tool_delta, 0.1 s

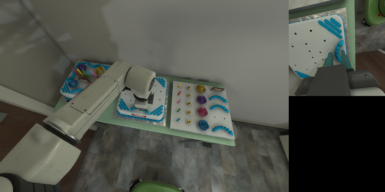R -8 490 184, 0 100 0, -16 0 -99, 28. Base. Head 10 64. Camera 579, 0 90 44, 100 0 0

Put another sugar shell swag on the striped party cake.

R546502494500500500500 B500500500
